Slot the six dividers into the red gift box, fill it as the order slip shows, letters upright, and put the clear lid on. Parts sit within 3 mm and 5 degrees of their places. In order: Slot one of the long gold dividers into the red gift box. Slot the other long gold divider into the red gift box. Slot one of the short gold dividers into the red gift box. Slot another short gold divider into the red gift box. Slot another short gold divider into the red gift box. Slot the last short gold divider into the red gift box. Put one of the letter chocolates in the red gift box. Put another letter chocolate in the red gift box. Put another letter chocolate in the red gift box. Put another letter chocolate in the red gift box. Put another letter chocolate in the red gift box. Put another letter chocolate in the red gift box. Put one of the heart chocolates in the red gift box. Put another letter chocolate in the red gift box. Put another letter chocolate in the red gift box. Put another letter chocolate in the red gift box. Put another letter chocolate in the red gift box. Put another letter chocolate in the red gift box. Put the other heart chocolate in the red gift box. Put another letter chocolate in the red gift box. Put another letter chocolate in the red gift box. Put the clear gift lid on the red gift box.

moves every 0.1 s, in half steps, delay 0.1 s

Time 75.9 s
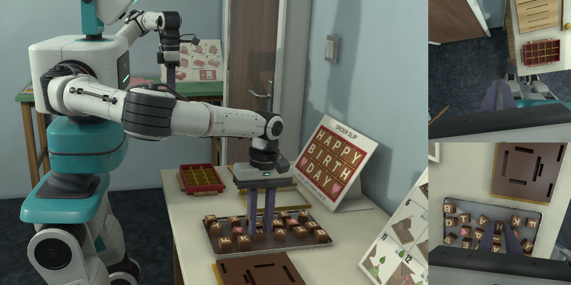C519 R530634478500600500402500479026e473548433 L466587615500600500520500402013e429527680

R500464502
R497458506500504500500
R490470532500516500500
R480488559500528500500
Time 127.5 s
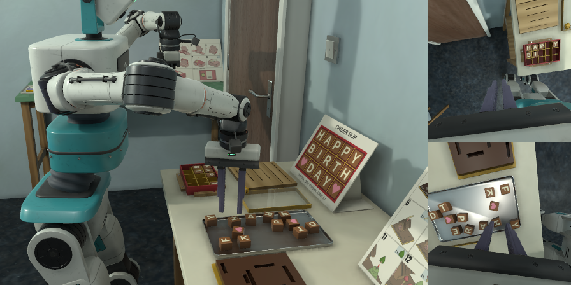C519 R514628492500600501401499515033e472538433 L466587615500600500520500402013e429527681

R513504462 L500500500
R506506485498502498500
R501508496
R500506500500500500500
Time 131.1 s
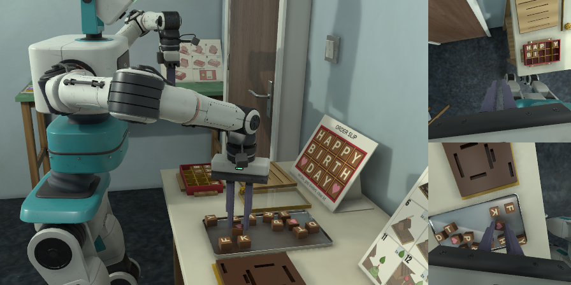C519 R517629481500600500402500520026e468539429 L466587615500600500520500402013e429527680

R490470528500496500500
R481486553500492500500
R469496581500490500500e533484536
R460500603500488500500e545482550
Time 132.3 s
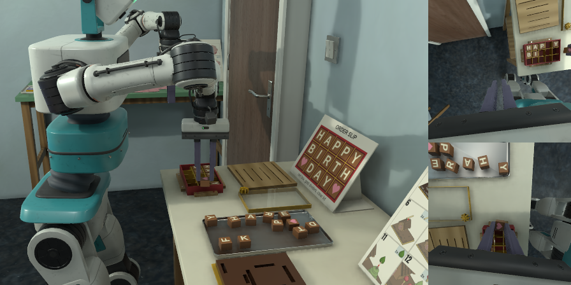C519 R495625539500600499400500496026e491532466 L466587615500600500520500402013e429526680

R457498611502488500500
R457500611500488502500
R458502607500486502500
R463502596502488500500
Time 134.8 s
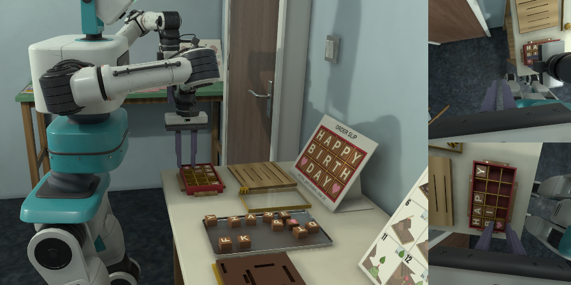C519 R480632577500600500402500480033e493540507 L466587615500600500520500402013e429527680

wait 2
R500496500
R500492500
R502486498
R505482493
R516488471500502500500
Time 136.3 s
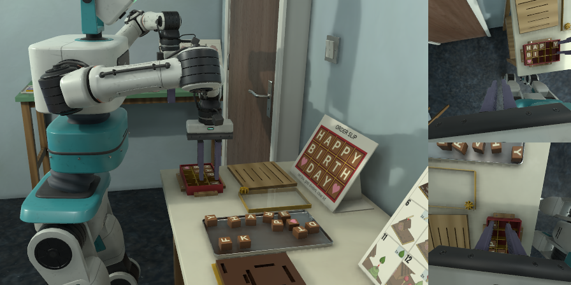C519 R501628542500600501401500489033e493535471 L466587615500600500520500402013e429527680

R562500392498508500500e471500423
R562500394498508500500e468498430
R562500396500508498500e467504434
R559500399500508498500e470508446
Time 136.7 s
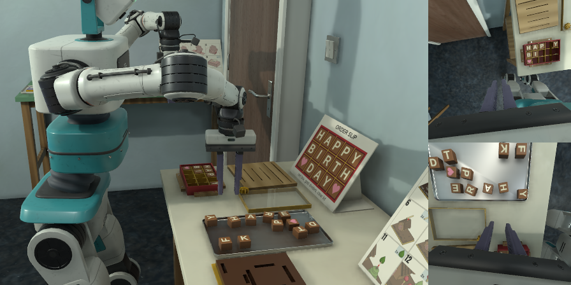C519 R514628518499600500400499495033e486536453 L466587615500600500520500402013e429527680

R554502408498508500500
R538504436
R519504465
R508504487498502498500
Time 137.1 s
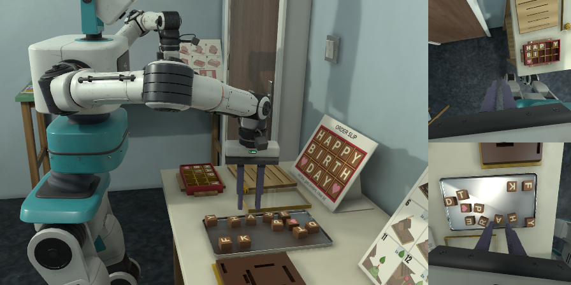C519 R526629498499600501400499500033e480538442 L466587615500600500520500402013e429527680

R504506497
R500506502
R500506500
hold
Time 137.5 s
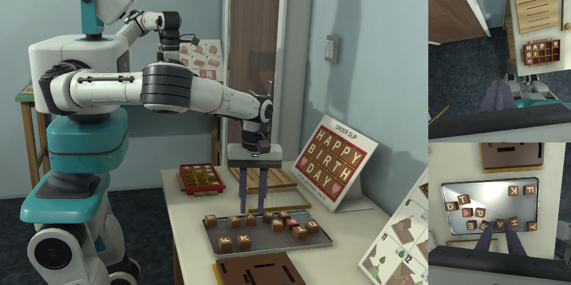C519 R527630497500600500400500501033e481539442 L466587615500600500520500402013e429527680

hold
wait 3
R500502500
R500506500
R500514500
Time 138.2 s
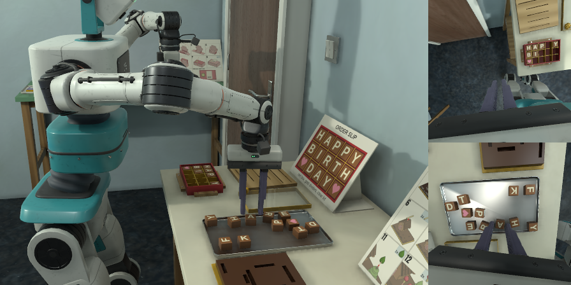C519 R527631497500600500400500501033e481539442 L466587615500600500520500402013e429527680

R500518500
R500514500
R500508500
hold
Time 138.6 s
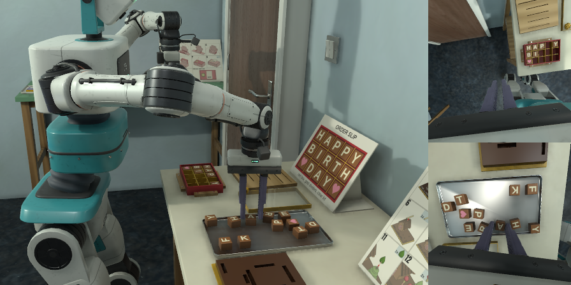C519 R527634497500600500400500501033e481541443 L466587615500600500520500402013e429527680

hold
R500500500500500500497
hold
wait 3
R500500500500500500497
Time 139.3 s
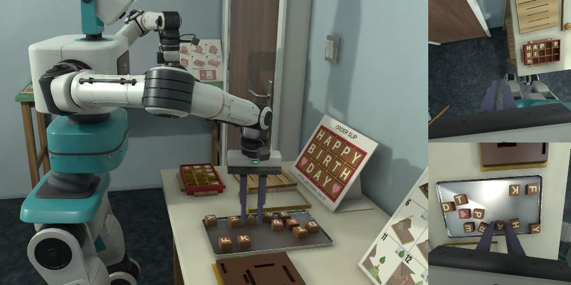C519 R527634497500600500400500501030e481541443 L466587615500600500520500402013e429527680

hold
R500500500500500500497
hold
R500500500500500500497
hold
R500500500500500500497
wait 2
R500490500
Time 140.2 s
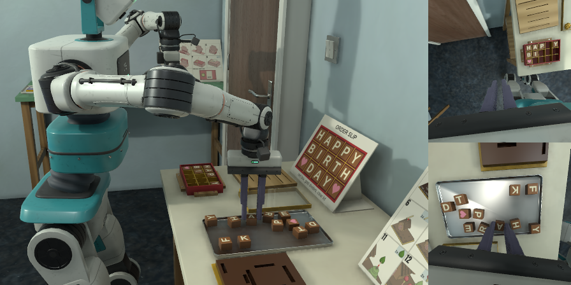C519 R527634497500600500400500501026e481541443 L466587615500600500520500402013e429527680

R498478500
R498464502
R497456506500504500500
R483468525500516500500
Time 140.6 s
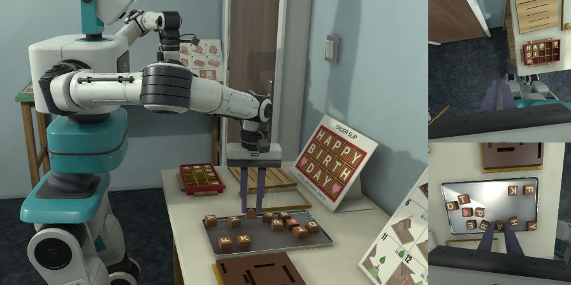C519 R526628497500600500400500501026e480539442 L466587615500600500520500402013e429527680

R468486549500530500500e508482517
R452498573500544502500e519482534
R438500591500556502500e524482545
R433500600500562500500e528482557
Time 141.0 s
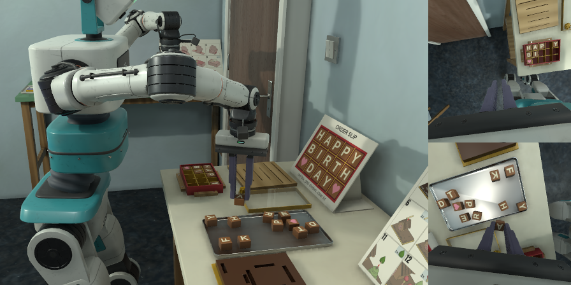C519 R518625510500600500404500528026e482535446 L466587615500600500520500402013e429527680

R433500600500562500500e530482567
R431500601502562500500
R431500601502564500500
R433500600502564500500
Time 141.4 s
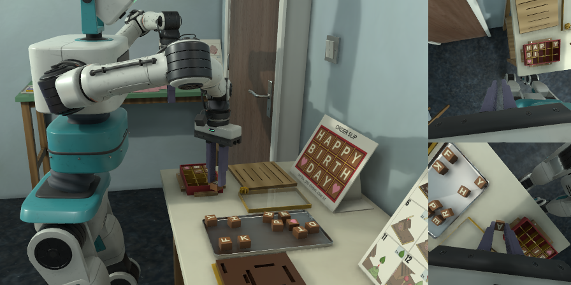C519 R501625535500600500432500573026e490530466 L466587615500600500520500402013e429527680

R433500600500564502500
R437500596500560502500
R441500585502554500500e502488589
R460502558502538500500
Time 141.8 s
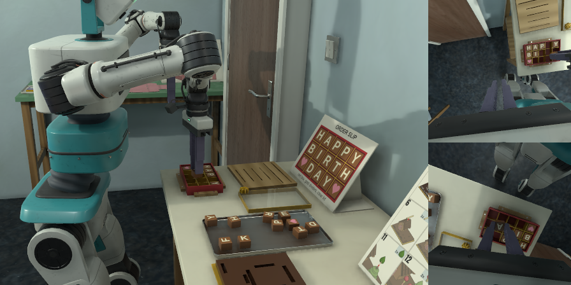C519 R487625556500600500470500596026e493528487 L466587615500600500520500402013e429526680

R478504531502522500500
R492506513
R499506504
R502506500
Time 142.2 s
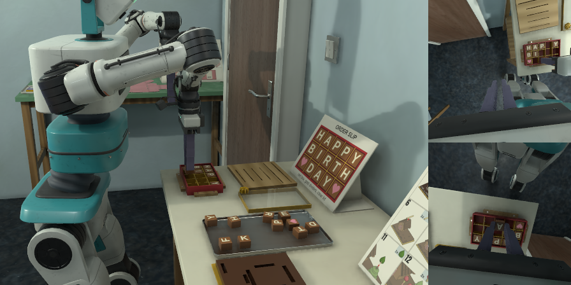C519 R484626561500600500480500598026e493528492 L466587615500600500520500402013e429527680

R502506498
hold
hold
R500500500
hold
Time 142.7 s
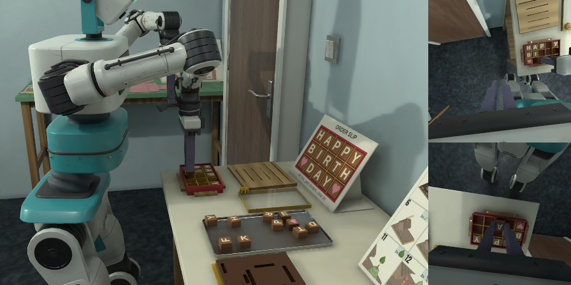C519 R484627560500600501480500598026e493529492 L466587615500600500520500402013e429527680

hold
R500504500500502500500
R498510500
R498520500
R500528500
R500524502
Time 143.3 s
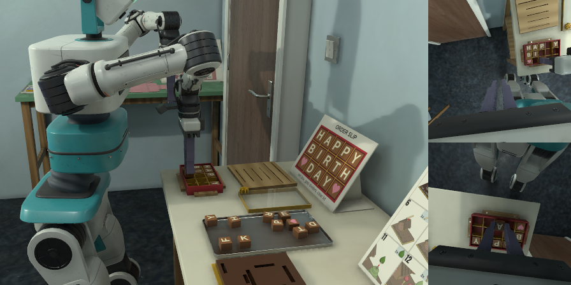C519 R484630560500600500481500598026e494531493 L466587615500600500520500402013e429527680

R500514502500500500507
R500506500
hold
hold
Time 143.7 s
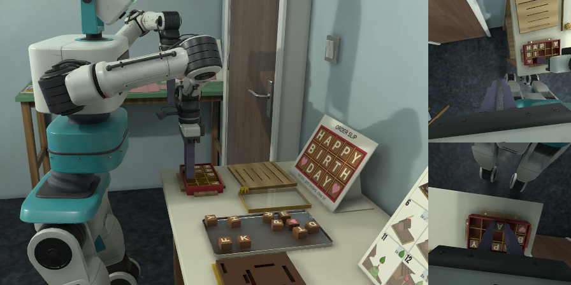C519 R484633561500600500481500598033e494532494 L466587615500600500520500402013e429527680

hold
hold
R500494500
R500488500
R500480500
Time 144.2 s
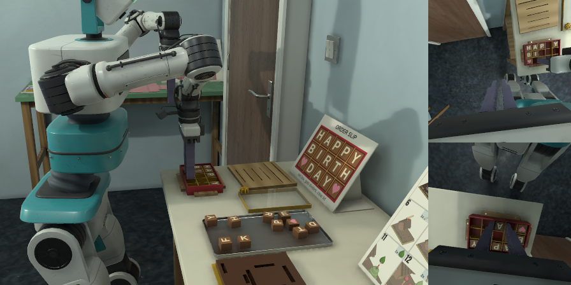C519 R484632561500600500481500598033e494532494 L466587615500600500520500402013e429527680

R503476495500496500500
R511482476500482500500
R522492453500464500500
R536498424498444500500
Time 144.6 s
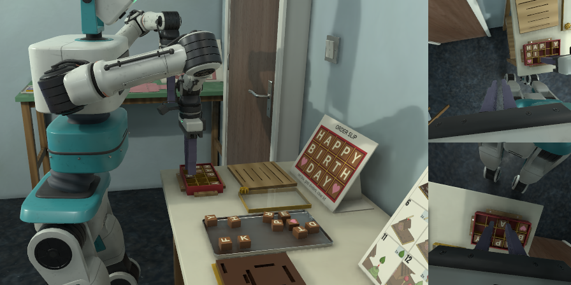C519 R485628557500600501471500596033e493530490 L466587615500600500520500402013e429527680

R547500405498428500500
R550500396500420500500
R551502392500418500500e475506394
R551502392498416500500e468504403
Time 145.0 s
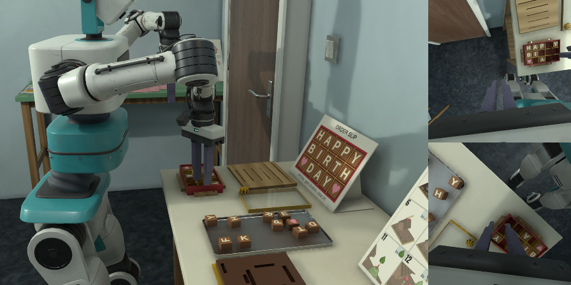C519 R496628536500600501425500566033e491531469 L466587615500600500520500402013e429527680

R552500394498416500500
R552498394498418500500
R552500396500418500500
R549502400500422500500
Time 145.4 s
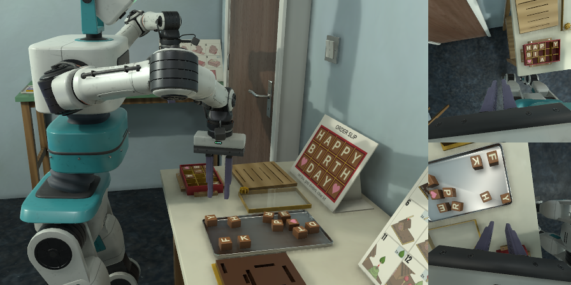C519 R509628509499600501400499501033e481534444 L466587615500600500520500402013e429527680

R542502411498430498500e465508452
R530502437498450498500e478504473
R516502468498472500500e490500489
R506504487e497502496
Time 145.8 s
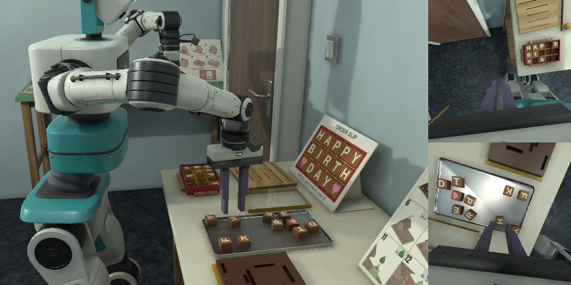C519 R515628495500600501406500465033e475536436 L466587615500600500520500402013e429527680

R504506497
R502508500500500498500
R500506502
hold
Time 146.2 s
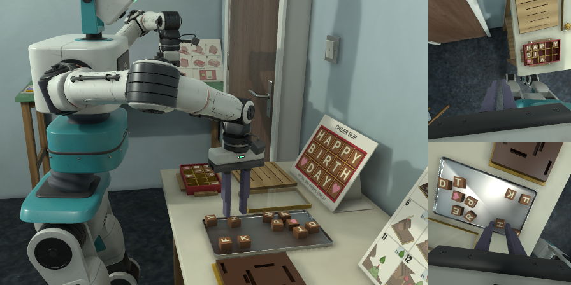C519 R516630494500600500407500463033e475537436 L466587615500600500520500402013e429527680

hold
hold
R498504500
R498508498
R500512498
